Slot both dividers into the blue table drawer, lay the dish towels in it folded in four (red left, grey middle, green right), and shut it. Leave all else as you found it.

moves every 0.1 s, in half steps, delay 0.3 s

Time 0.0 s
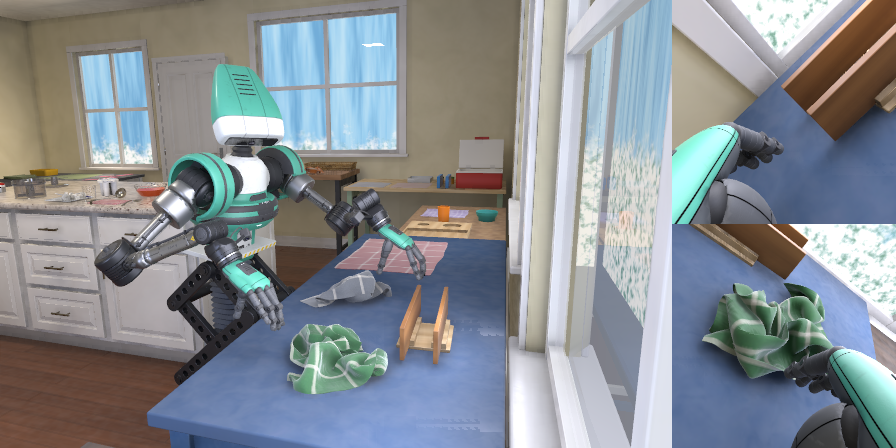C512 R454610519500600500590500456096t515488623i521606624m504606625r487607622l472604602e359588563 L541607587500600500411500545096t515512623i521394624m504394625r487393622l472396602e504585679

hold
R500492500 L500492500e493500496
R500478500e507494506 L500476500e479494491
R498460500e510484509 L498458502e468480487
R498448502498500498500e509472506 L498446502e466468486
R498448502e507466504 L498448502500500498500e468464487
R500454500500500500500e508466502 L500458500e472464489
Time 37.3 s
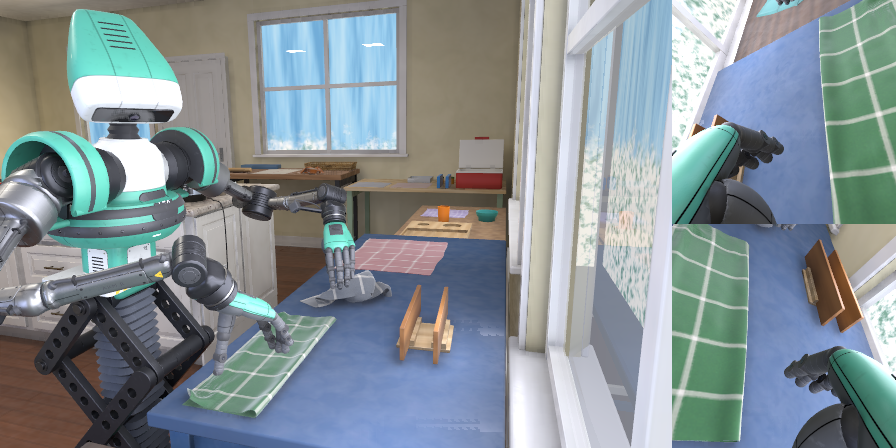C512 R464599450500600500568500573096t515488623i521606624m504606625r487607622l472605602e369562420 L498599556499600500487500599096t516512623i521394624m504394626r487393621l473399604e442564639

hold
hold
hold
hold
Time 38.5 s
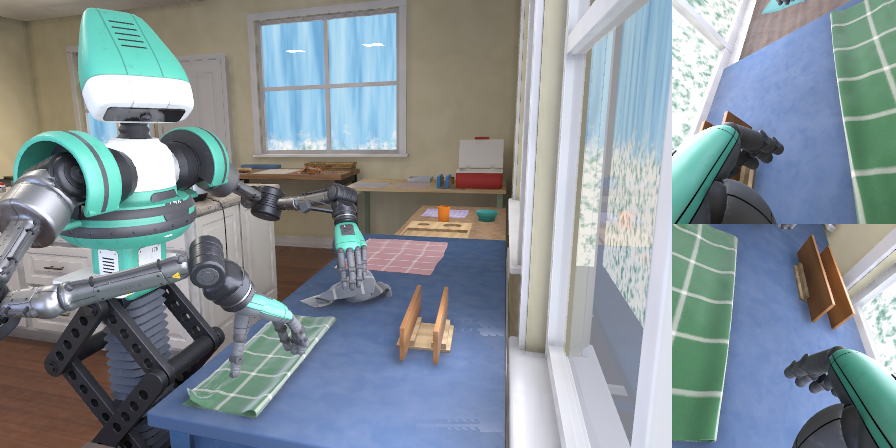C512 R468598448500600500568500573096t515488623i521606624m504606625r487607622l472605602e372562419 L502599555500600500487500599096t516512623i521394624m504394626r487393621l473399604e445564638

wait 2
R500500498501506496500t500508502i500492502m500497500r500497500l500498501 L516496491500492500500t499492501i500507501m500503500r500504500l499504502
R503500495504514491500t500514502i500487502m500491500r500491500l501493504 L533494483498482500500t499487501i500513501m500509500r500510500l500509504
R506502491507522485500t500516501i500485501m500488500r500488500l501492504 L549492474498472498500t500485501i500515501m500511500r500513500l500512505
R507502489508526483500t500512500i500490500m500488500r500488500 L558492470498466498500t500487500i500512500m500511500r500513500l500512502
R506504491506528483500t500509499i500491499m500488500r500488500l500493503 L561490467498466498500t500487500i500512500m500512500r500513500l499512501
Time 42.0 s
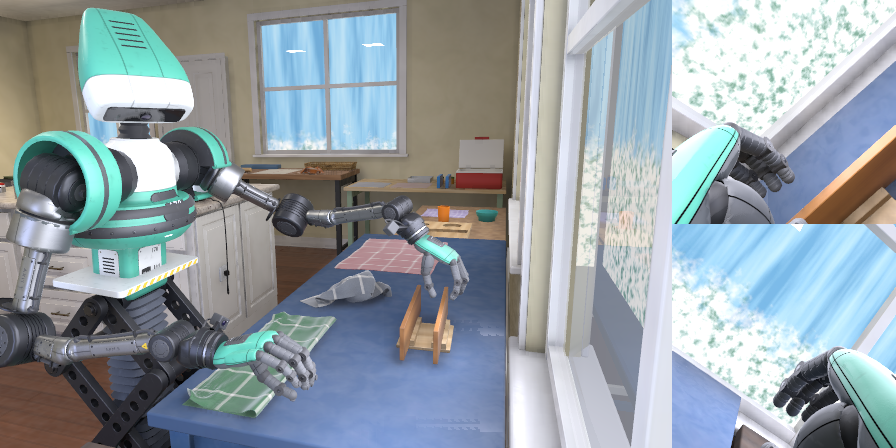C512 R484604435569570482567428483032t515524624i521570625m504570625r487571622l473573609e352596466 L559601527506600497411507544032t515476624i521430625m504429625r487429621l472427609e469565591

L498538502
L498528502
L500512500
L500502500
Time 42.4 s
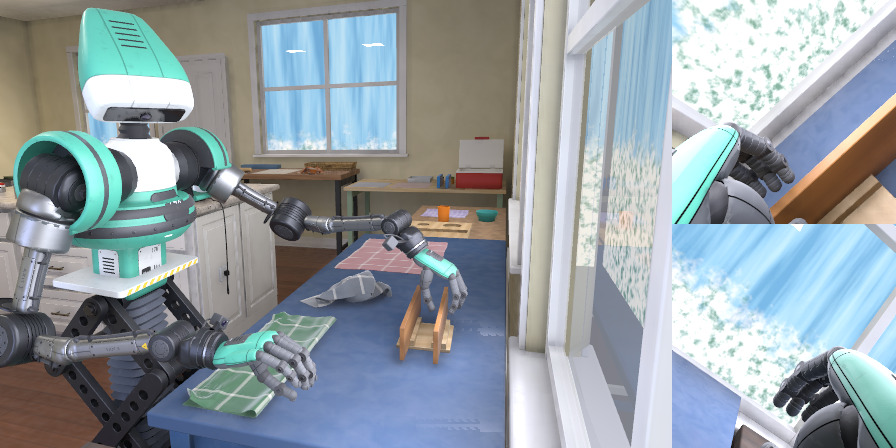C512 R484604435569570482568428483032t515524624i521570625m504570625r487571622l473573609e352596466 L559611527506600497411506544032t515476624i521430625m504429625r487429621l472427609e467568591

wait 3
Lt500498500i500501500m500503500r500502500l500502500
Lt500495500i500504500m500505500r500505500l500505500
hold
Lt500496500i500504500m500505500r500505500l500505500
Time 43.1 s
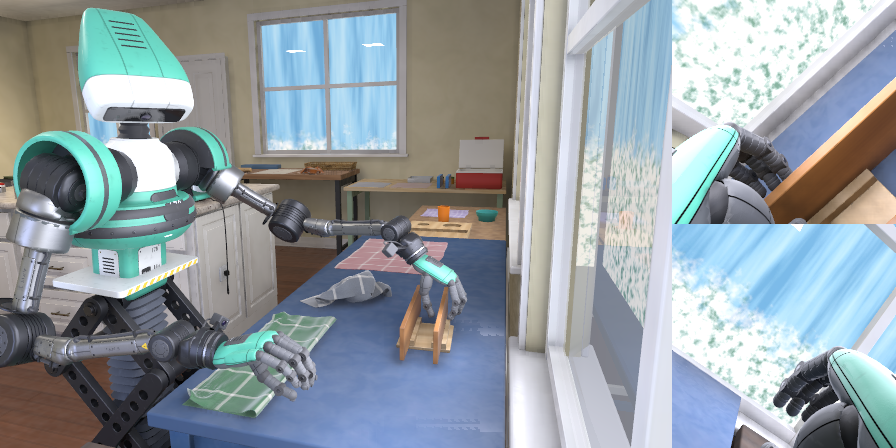C512 R484604435569570482568428483032t515524624i521570625m504570625r487571622l473573609e352596466 L559613527506600497411507544032t515476624i521430625m504429625r487429621l472427609e467568591

Lt500496500i500504500m500505500r500505500l500506500
Li500504500m500505500r500505500l500506500
Lt500497500i500504500m500505500r500505500l500506500
Lt500496500i500504500m500505500r500505500l500506500
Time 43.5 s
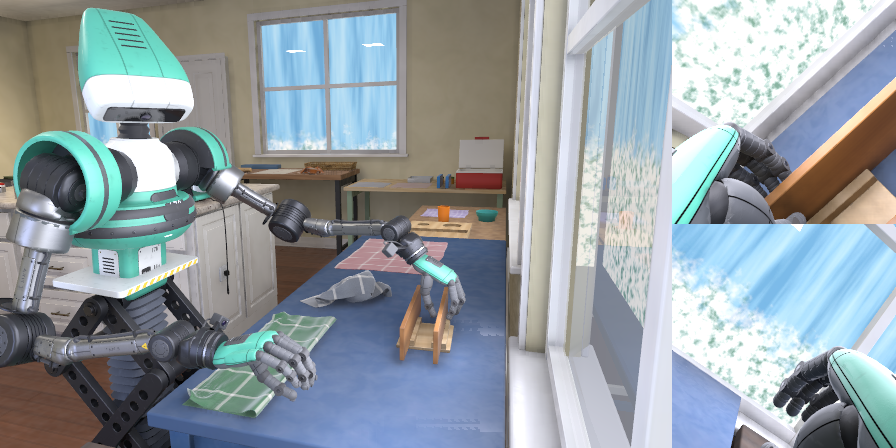C512 R484604435569570482568428483032t515524624i521570625m504570625r487571622l473573609e352596466 L559613527506600497411507544021t515471624i521434625m504435625r487435621l472433609e467568591

Lt500496500i500504500m500505500r500505500l500506500
Lt500496500i500504500m500505500r500505500l501506500
Lt500496500i500504500m500505500r500505500l501505500
Lt500501500i500504500m500503500r500505500
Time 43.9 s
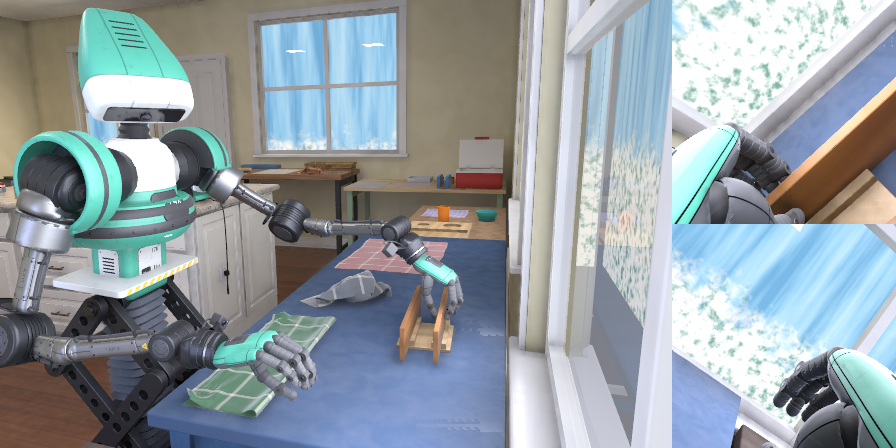C512 R484604435569570482568428483032t515524624i521570625m504570625r487571622l473573609e352596466 L559613527506600497411507544010t515466624i521440625m504442625r487442622l472442610e467568591

Lt501492498i500503499m500502499l500501500
Lt502477491i499510496m500505497
Lt505463482i499517492m500509495
Lt505463480i499519491m501510494r501506497
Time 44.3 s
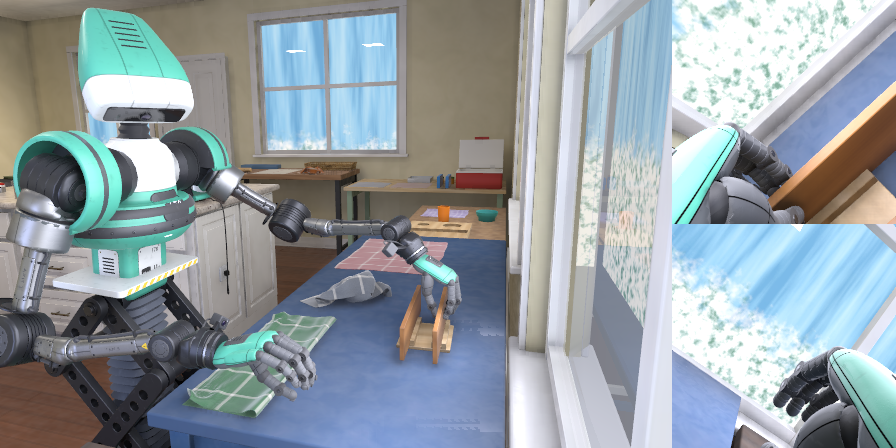C512 R484604435569570482568428483032t515524624i521570625m504570625r487571622l473573609e352596466 L559613527506600497411507544008t515466625i521442626m504445626r487447622l473447610e467568591

L500496500t505463480i499521490m501512493r501507497l500501500
L500482500
L500462500t504464480m501513494
L500450500m501512494
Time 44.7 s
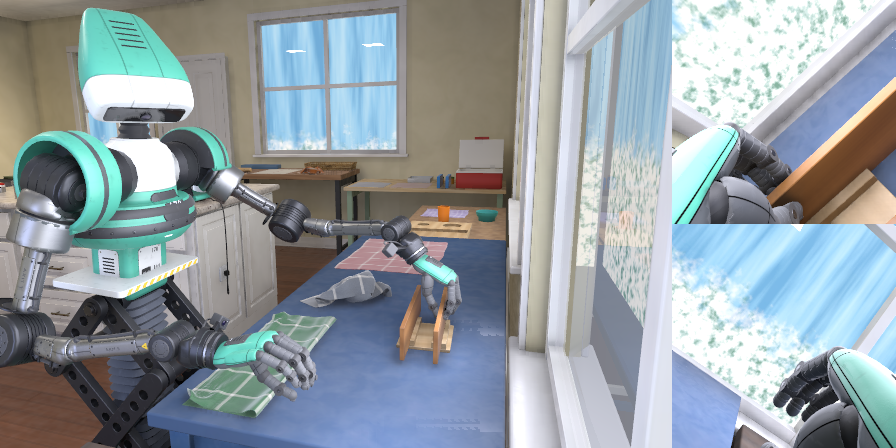C512 R484604435569570482568428483032t515524624i521570625m504570625r487571622l473573609e352596466 L559613527506600497411507544004t516462624i522442625m504445625r487447622l472446610e467568591

L498442500
L496426501
L494412501
L480414498500508500500t502464481i499523490
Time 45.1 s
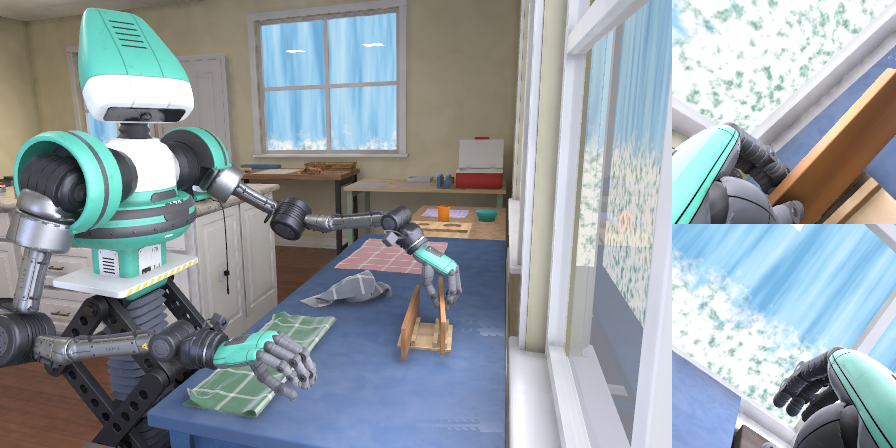C512 R484604435569570482568428483032t515524624i521570625m504570625r487571622l473573609e352596466 L559605527506600497411507544003t517462624i520442625m504446625r487450621l472447610e467567591

L461430493500516500500e504488526
L447456488498526500500
L438478484496532499500
L432492483497536497500
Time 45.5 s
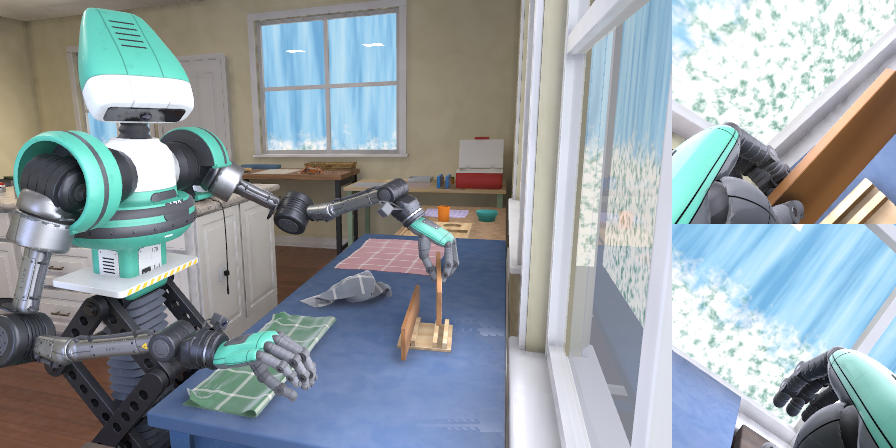C512 R485604435569570482568428483032t515524624i521570625m504570625r487571622l473573609e352596466 L554587527506600497413507549003t518462624i523442626m503446625r487450621l472447610e470563595

L428496482498538498500t500463480
L427498479498538500500
L429498480496538499500
L436498483496538499500
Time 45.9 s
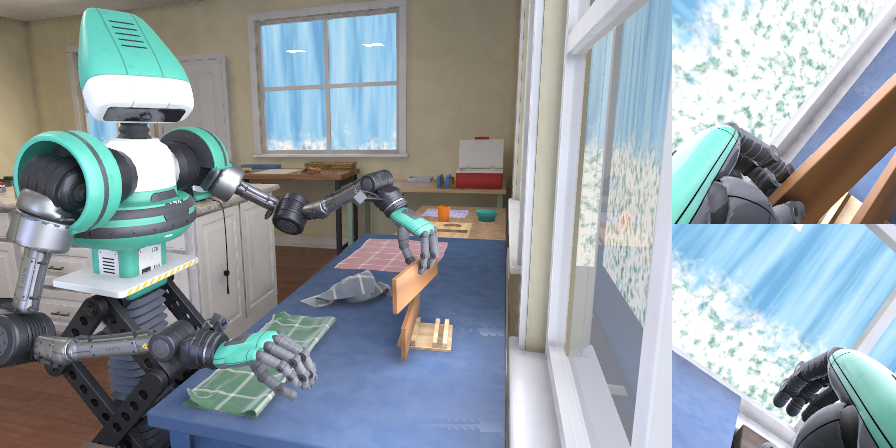C512 R484604435569570482568428483032t515524624i521570625m504570625r487571622l473573609e352596466 L542584523507600494426510566003t518463624i524443626m503446625r487449621l472447610e467565600

L442498485498538500500
L450500487500538500500
L458500488502538500500
L461500489502538502500
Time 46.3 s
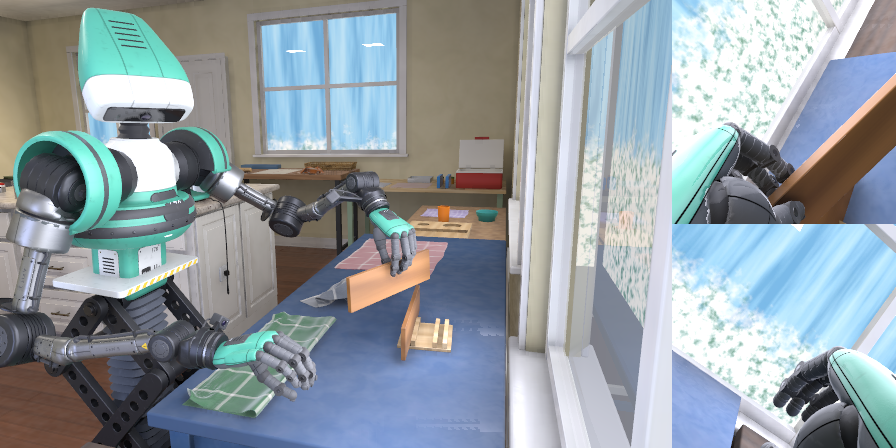C512 R484604435569570482568428483032t515524624i521570625m504570625r487571622l473573609e352596466 L528583519506599490447512584003t518463624i524443626m503446625r487449621l472447610e464568605

L461500489500538502500
L461502489500536502500t499464480i496522489
L461502491502536500500
L461500491502536500500
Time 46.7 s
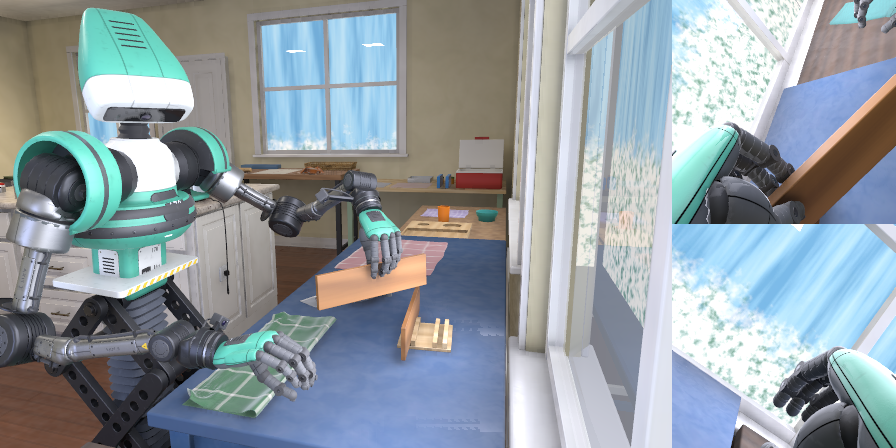C512 R484604435569570482568428483032t515524624i521570625m504570625r487571622l473573609e352596466 L519583517503599490472511595003t518463624i524443626m503446625r487449621l472447610e464568606

L459500489502538500500
L459500489500538502500
L461498489500536502500
L461500489502536500500t499465481r501503499
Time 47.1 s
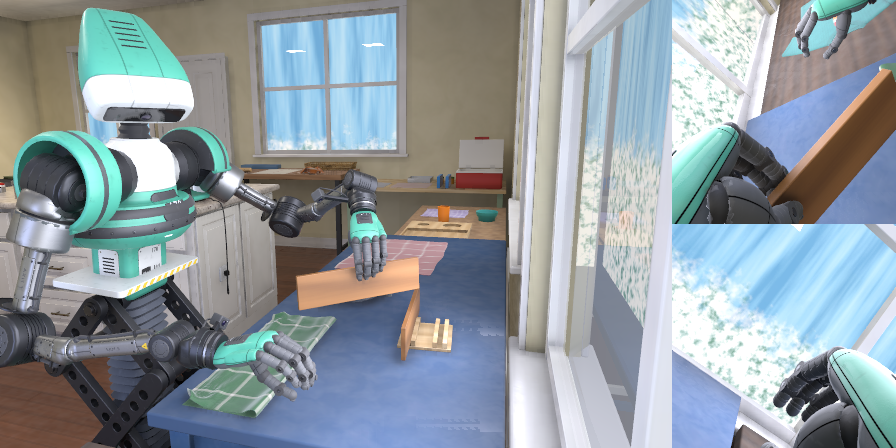C512 R484604435569570482568428483032t515524624i521570625m504570625r487571622l473573609e352596466 L510584515501600490499510600003t516462624i518442625m503446625r487450621l472447610e464568605

L461500489502536500500
L463500490502534500500
L469498493500530500500
L480498496500518500500
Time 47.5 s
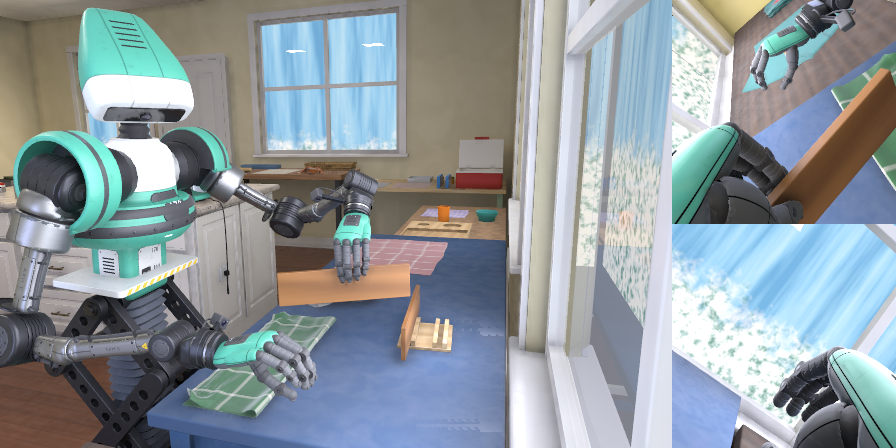C512 R484604435569570482568428483032t515524624i521570625m504570625r487571622l473573609e352596466 L502584512498600491526509596003t516462624i518442625m503446625r488450621l472447610e465568601

hold
hold
Lt498465481i501524488
hold
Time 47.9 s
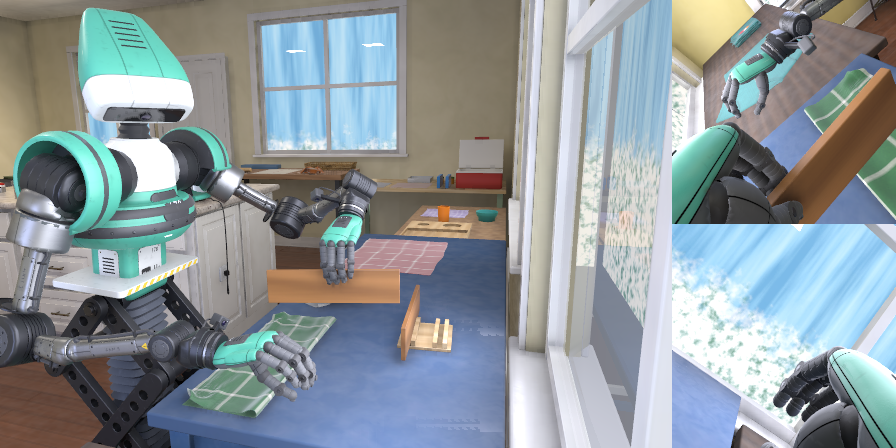C512 R484604435569570482568428483032t515524624i521570625m504570625r487571622l473573609e352596466 L496584511497600492542509590003t516462624i518442625m503446625r488450621l472447610e466568598

B498502500
Lt497464481i498522489 B494505499
B490508498
B487511497
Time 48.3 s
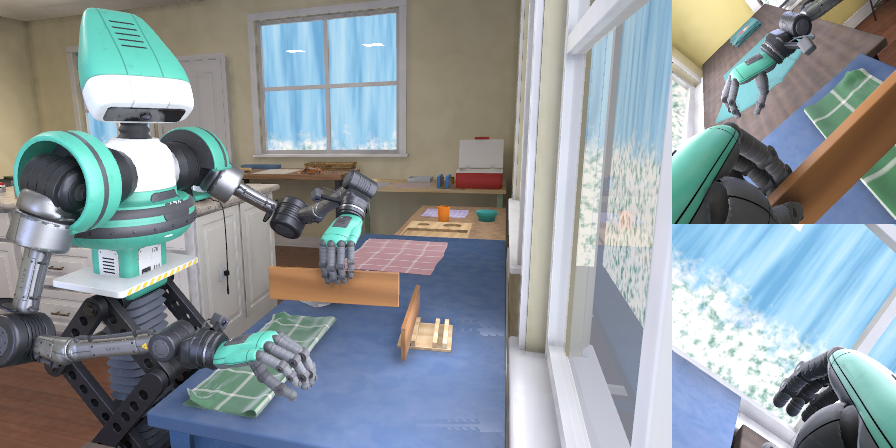C512 R484604435569570482568428483032t515524624i521570625m504570625r487571622l473573609e352596466 L497584511496600492542509590003t516463624i522443625m503446625r488449622l472447610e466568598

B483515496
B480518496
B476521495
B473523494
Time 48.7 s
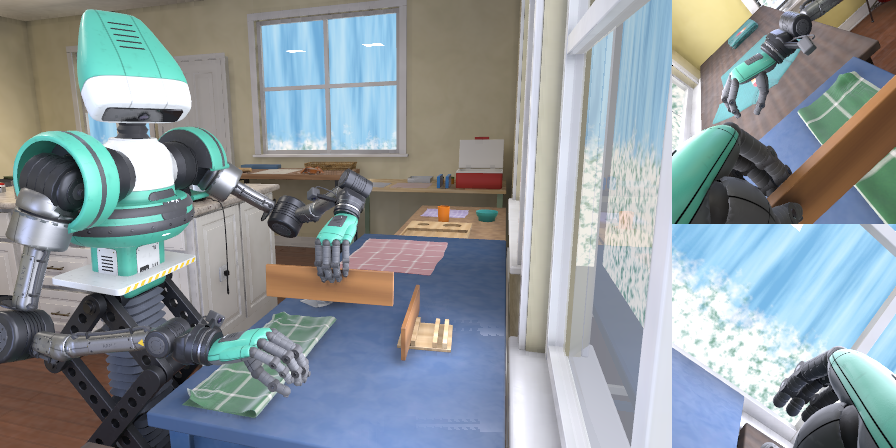C512 R480604441569570482567428482032t515524624i521570625m504570625r487571622l473573609e348596473 L493584516496600492543509590003t515463624i521443625m503446625r488448622l472447610e463568604

B470526493
B467528493
B465531493
B463533493
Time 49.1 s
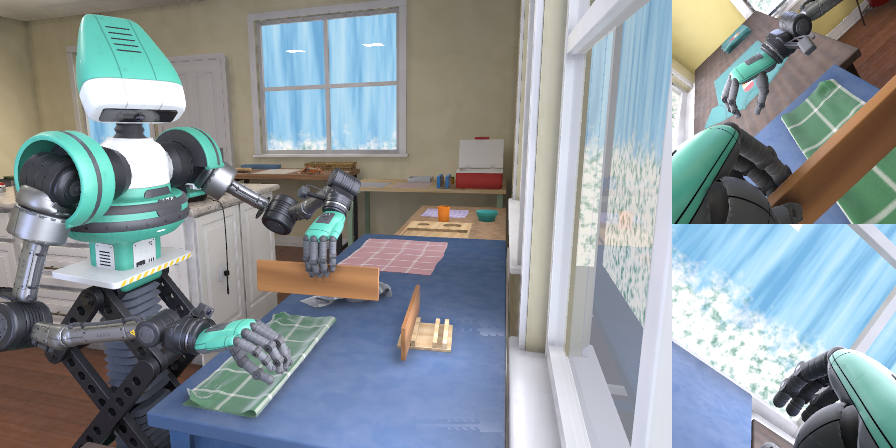C512 R472604450569570481567428481032t515524624i521570625m504570625r487571622l473573609e341596483 L486584525496600492544509589003t515463624i521443625m503446625r488448622l472447610e458568612

B461535492
B458536491
L498498502 B457537491
B456538491
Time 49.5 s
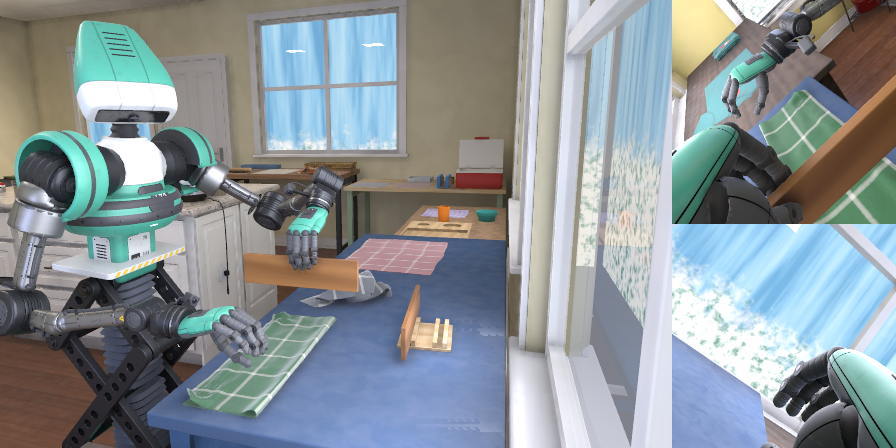C512 R460604466569570479567428480032t515524624i521570625m504570625r487571622l473573609e330596500 L475584541496600492546509588003t515463624i521443625m503446625r488448622l472447610e450568627

Lr501506497 B456539490
B455540490
B455540490
B455539491
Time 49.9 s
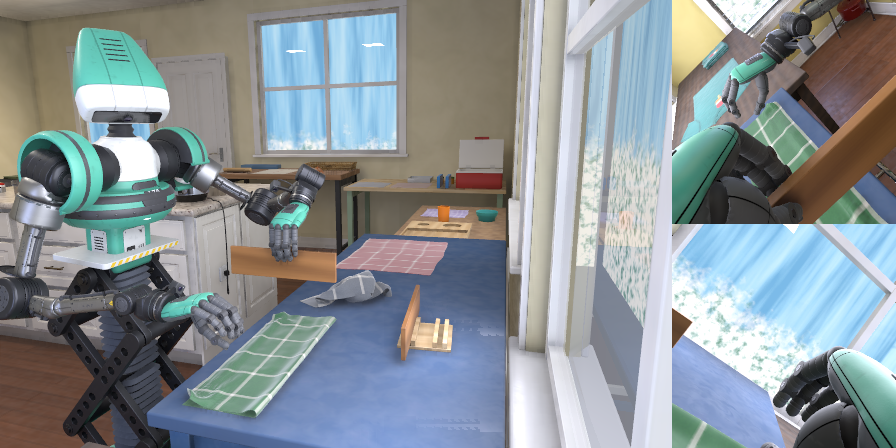C512 R445604485568570477566428478032t515524624i521570625m504570625r487571622l473573609e317596523 L462584559496600492548509587003t515463624i521443625m503446625r488448622l472447610e440568646

B456538491
B457538491
B458537491
B460536491
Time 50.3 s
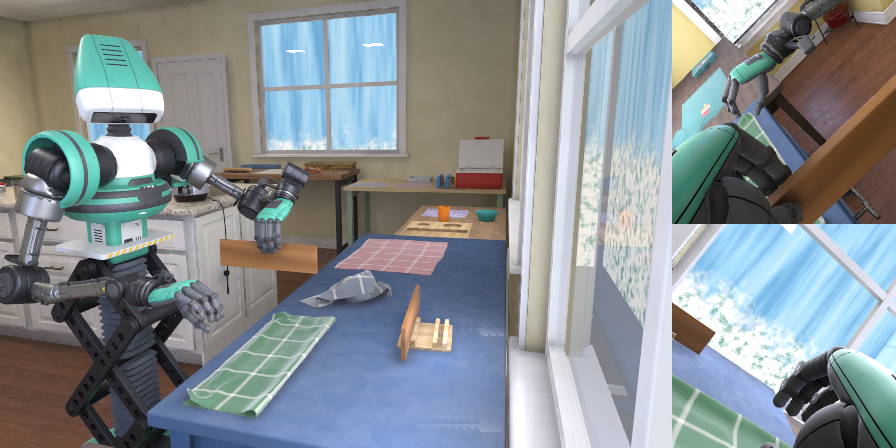C512 R429603508567570475565428476032t515524624i521570625m504570625r487571622l473573609e301596553 L449584582496600492551509585003t515463624i521443625m503446625r488449622l472447610e428568672

B461534492
B464532492
B466529493
B469527493
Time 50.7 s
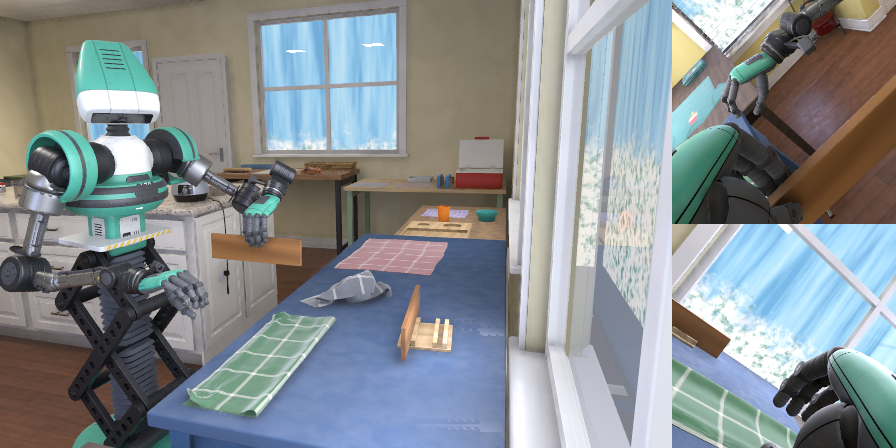C512 R418603525567570473565428474032t515524624i521570625m504570625r487571622l473573609e292596570 L439584598495600492553509584003t515463624i521443625m503446625r488449622l472447610e421568686

B471525494
B475522495
B478519496
B482516496
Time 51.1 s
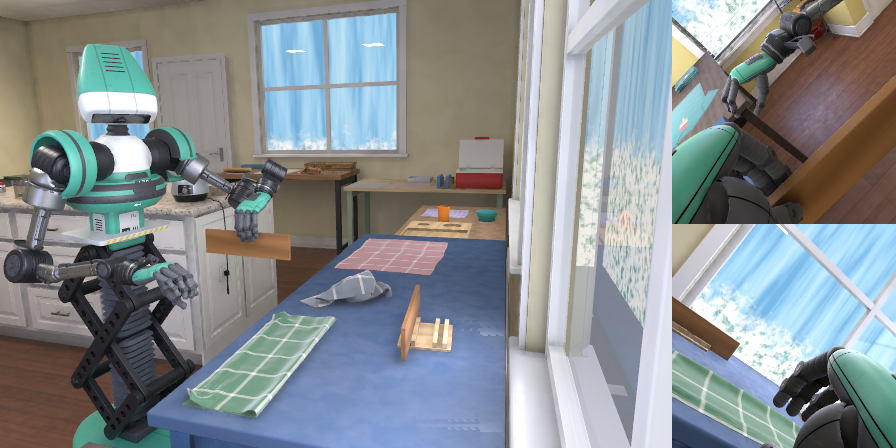C512 R408603540566570472564428473032t515524624i521570625m504570625r487571622l473573609e282596588 L431584613495600493555509583003t515463624i521443625m503446625r488449622l472447610e415568702

B485513497
B489509498
B493506498
hold
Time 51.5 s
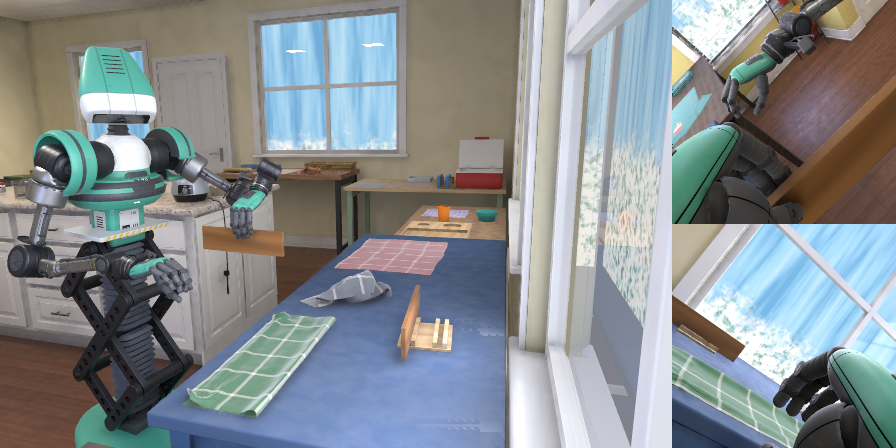C512 R402603550566570471564428472032t515524624i521570625m504570625r487571622l473573609e277596601 L426584623495600493556509582003t515463624i521443625m503446625r488449622l472447610e410568713

hold
hold
hold
hold
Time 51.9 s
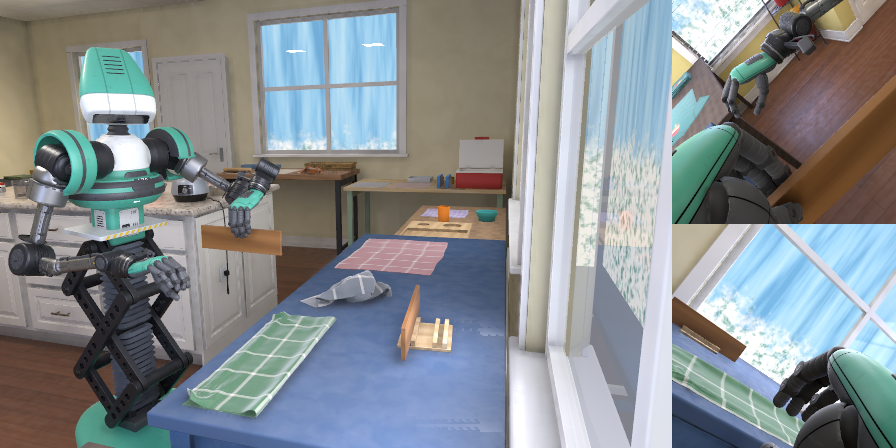C512 R400603553566570471564428472032t515524624i521570625m504570625r487571622l473573609e275596605 L424584625495600493556509582003t515463624i521443625m503446625r488449622l472447610e409568716

hold
hold
hold
R513518507t500501500i500499500m500499500r500499500l500499500
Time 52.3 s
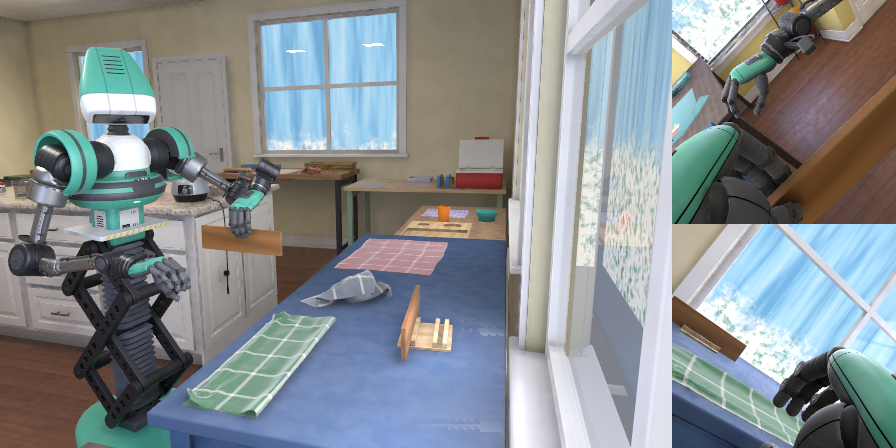C512 R400604553566570471564428472032t515524624i521570625m504570625r487571622l473573609e275596605 L424584625495600493556509582003t515463624i521443625m503446625r488449622l472447610e409568716

R526538514
R542560524500498500500
R551574530
R558584534
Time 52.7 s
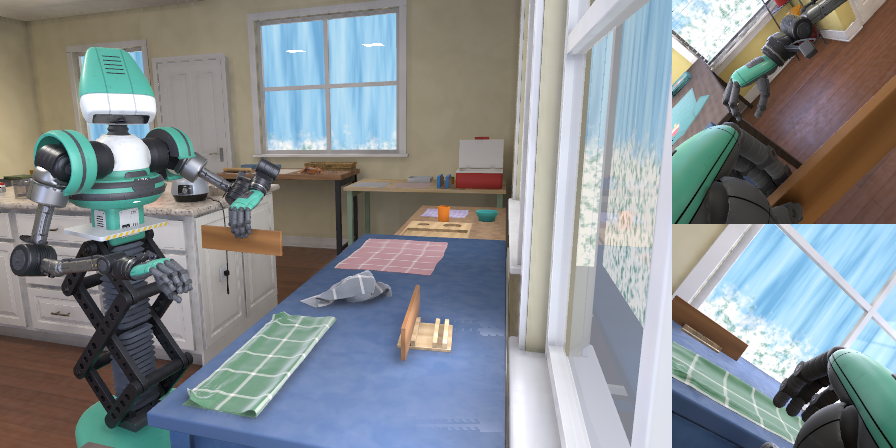C512 R403607554566570471564428472030t515524624i521569625m504569625r487571622l473572609e277597607 L424584625495600493556509582003t515463624i521443625m503446625r488449622l472447610e409568716

R560586532500498500500
R561586530
R561584522
R564580506 Lt497464481
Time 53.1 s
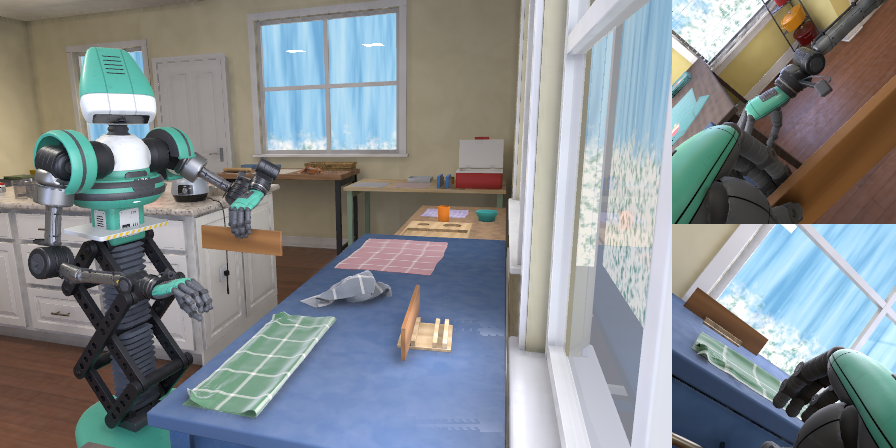C512 R413622560566570472564428473030t515524624i521569625m504569625r487570622l473572609e286599611 L424584625495600493556509582003t515463624i521443625m503446625r488449622l472447610e409568716

R564574490
R551560483
R538544484502500500500
R528532486
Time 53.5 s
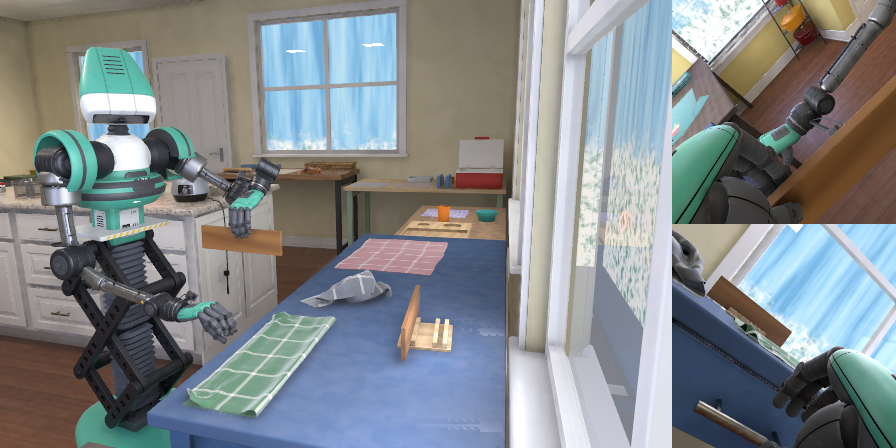C512 R429642563566569472564428474030t515524624i521569625m504569625r487570622l473572609e306599610 L424584625495600493556509582003t515463624i521443625m503446625r488449622l472447610e409568716

R523526489
R513516495
hold
hold
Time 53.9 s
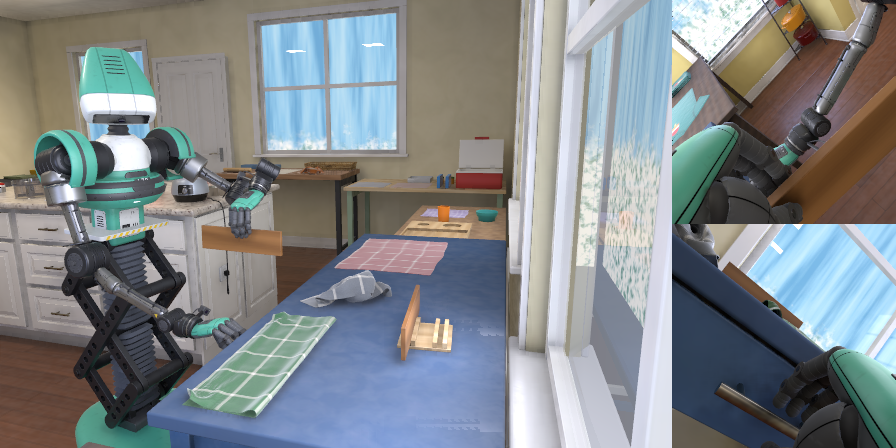C512 R436649560567569473564428473030t515524624i521569625m504569625r487570622l473572609e315597606 L424584625495600493556509582003t515463624i521443625m503446625r488449622l472447610e409568716

hold
Rt500505500i500496500m500496500r500495500l500495500
hold
Rt500505500i500496500m500496500r500495500l500495500
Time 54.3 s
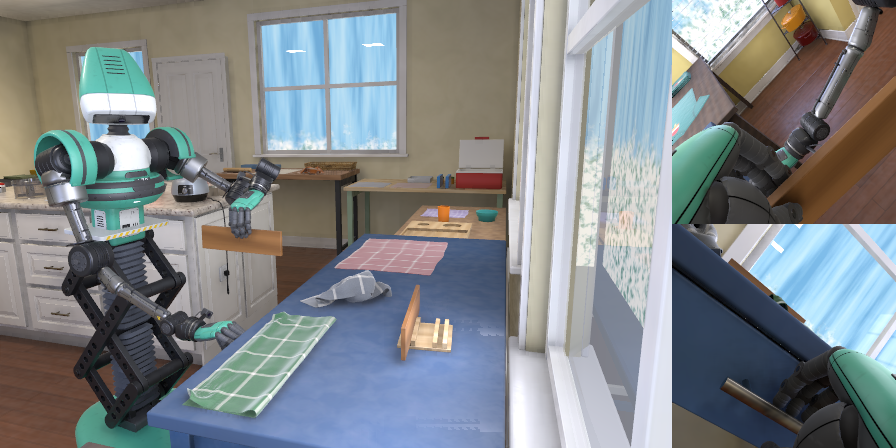C512 R437650560566570473564428473030t515524624i521569625m504569625r487570622l473572609e319596604 L424584625495600493556509582003t515463624i521443625m503446625r488449622l472447610e409568716

Rt500505500i500496500m500496500r500499500l500495500
Rt500504500i500496500m500496500l500495500
Rt500504500i500495500m500501500l500495500
Rt500504500i500501500m500501500l500495500
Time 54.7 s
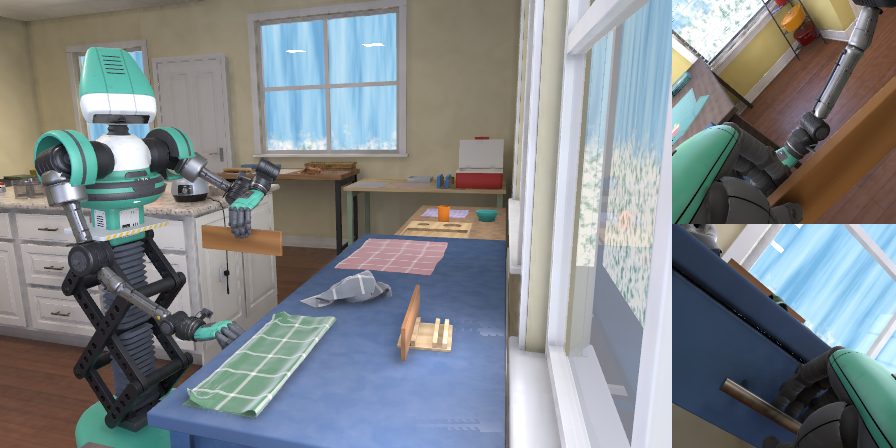C512 R437650560566570473564428473020t515530624i521564625m504565625r487566622l472566609e319596604 L424584625495600493556509582003t515463624i521443625m503446625r488449622l472447610e409568716

Rt500504500i500501500l500495500
R498500500t500504500l500495500
Rt500504500l500495500
Rt500504500l500495500
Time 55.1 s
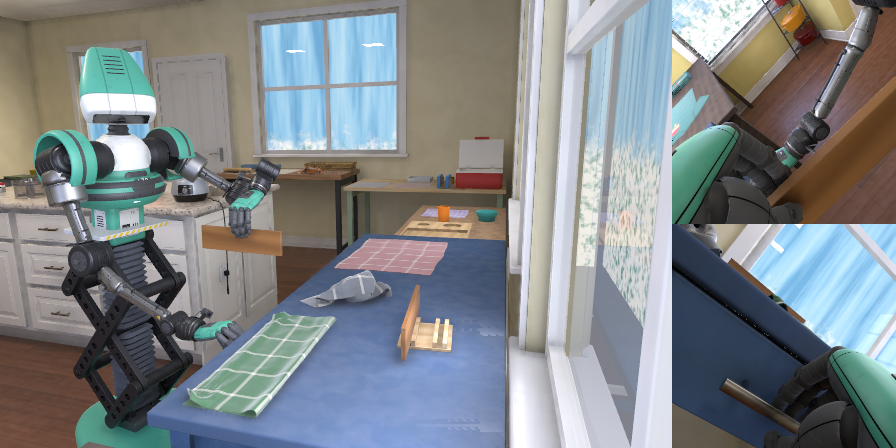C512 R437650560566570473564428473015t515534624i521564626m504566625r487567622l472561609e319596604 L424584625495600493556509582003t515463624i521443625m503446625r488449622l472447610e409568716

Rt500504500
Rt500504500
Rt500503498i500496499m500498499r500498499l501507500
Rt502515493i499490497m500495498r500497499
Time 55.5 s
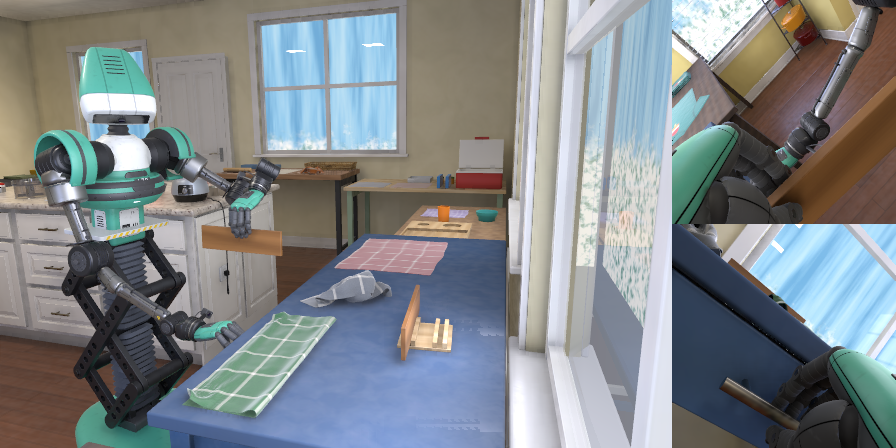C512 R437650560566570473564428473011t515539625i521564626m504566626r487567622l472554609e319596604 L424584625495600493556509582003t515463624i521443625m503446625r488449622l472447610e409568716

Rt504528485i499482494m500491497r501495498
Rt505535480i499479492m500489496r501494498l500502500
Rt505533481
R491496504m500490496l500498499
